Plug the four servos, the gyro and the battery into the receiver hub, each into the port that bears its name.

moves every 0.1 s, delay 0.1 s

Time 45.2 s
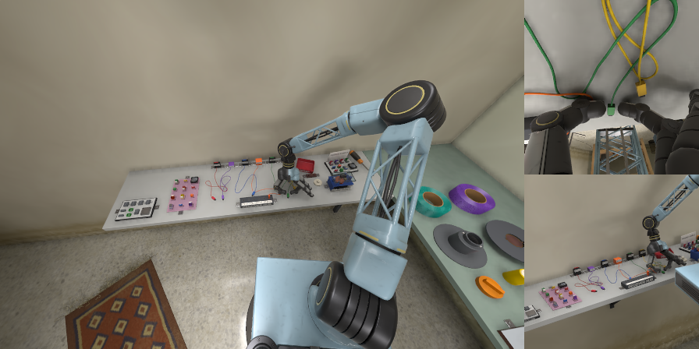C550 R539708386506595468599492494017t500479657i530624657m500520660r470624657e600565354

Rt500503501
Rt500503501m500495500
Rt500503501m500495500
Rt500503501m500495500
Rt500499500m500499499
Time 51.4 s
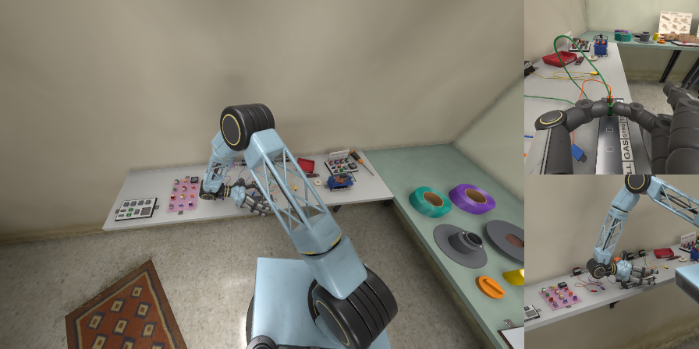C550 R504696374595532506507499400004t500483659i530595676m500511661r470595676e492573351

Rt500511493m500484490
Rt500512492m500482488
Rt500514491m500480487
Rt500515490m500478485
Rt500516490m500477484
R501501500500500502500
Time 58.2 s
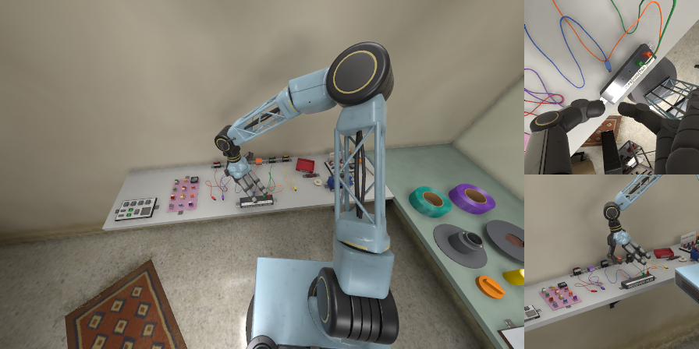C550 R477679379513598488571482432019t500478658i530625657m500520660r470619662e555545350

R469505504495483504500
R470505504495483504500
R470507505494483504500
R471509505494484504500
R471511505494484504500
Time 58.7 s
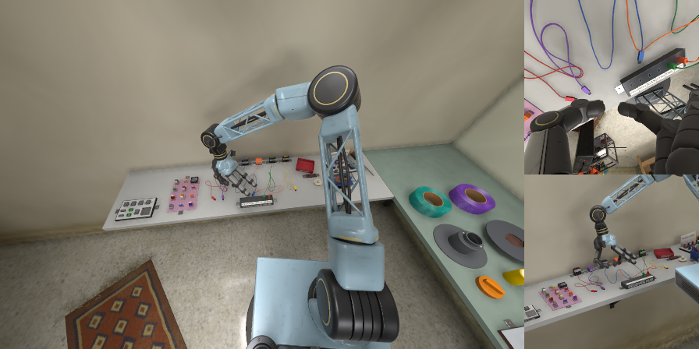C550 R460682382512598481590482461019t500478658i530625657m500520660r470619662e549560361

R473513504495483504500
R478519503495483504500
R485524502495483504500
R492524502494483504500
R498520501495484504500
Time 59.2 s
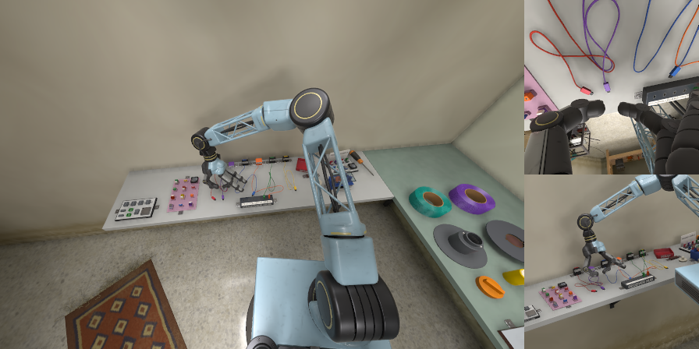C550 R448691384512596474599486494019t500478658i530625657m500520660r470619662e540577370

R500513500496488504500
R501507500497492502500
R501503500499496501500
hold
hold
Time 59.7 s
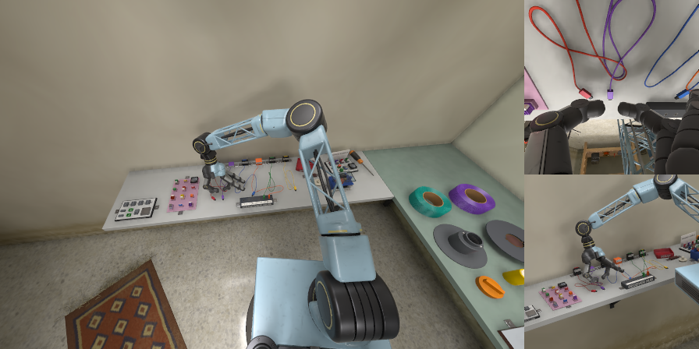C550 R447698384513595470598491516019t500478658i530625657m500520660r470619662e540586374

R500500500
R500502500
R501506499500499500500
R501511498500498500500
R501516498500497500500
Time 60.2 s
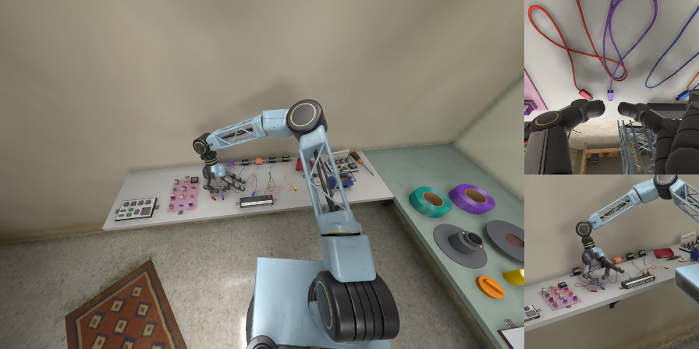C550 R447699384513595471598491516019t500478658i530625657m500520660r470619662e539587374

R501518499500497500500
R501516500
R500513499
R500508499
R500505500
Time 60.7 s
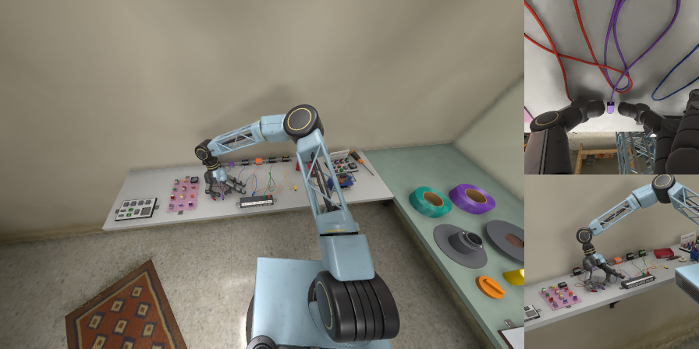C550 R447707383514595471598491520019t500478658i530625657m500520660r470619662e538592376

R500503500
hold
hold
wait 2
Rt500502501m500496500
R501502501t500504501m500495500
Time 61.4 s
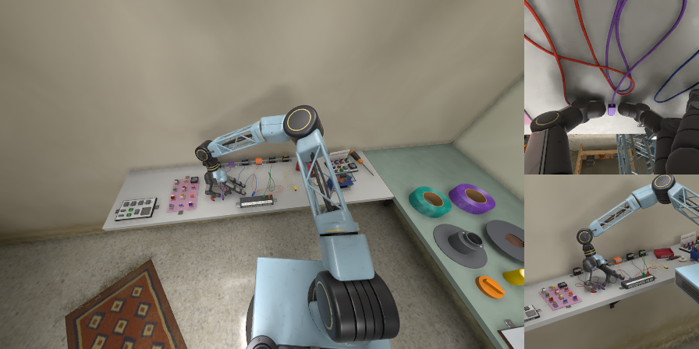C550 R447708383514595471598492520017t500479657i530625657m500520660r470619662e538592376

Rm500495500
Rt500503501m500495500
Rt500503501m500495500
Rt500498501m500499499
Rt500500499i500497502m500495496r500504496
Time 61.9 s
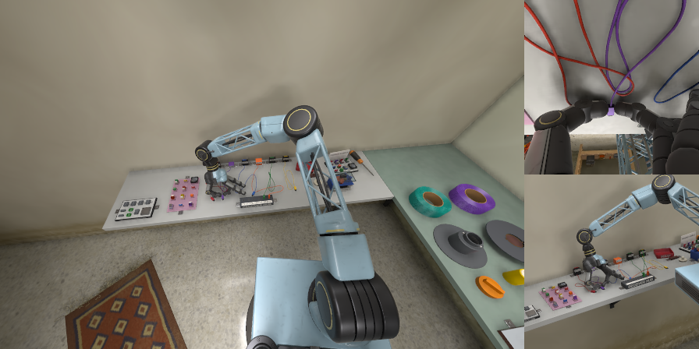C550 R447708383514595471598492520007t500483657i530625657m500514661r470619662e538592376

Ri500496503r500503497
Rt500503500i500495504m500494498r500502498
Rt500503500i500496504m500496499
Ri500496503m500495498
Ri500496503m500495498r500504497
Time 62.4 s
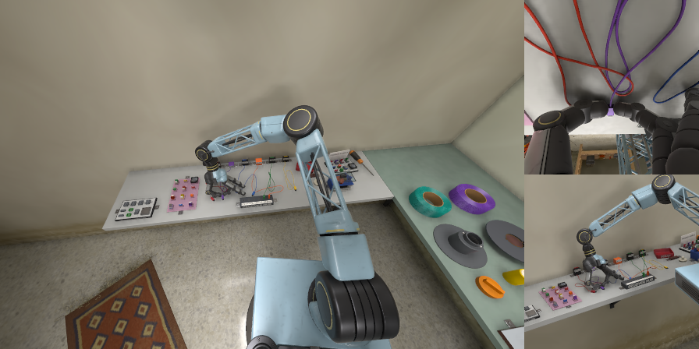C550 R447708383514595471598492520007t500483657i530620661m500513660r470616664e538593376

Ri500498501
Ri500497502
R500500500501501499500
R500497500503503498500
R500492499506506496500
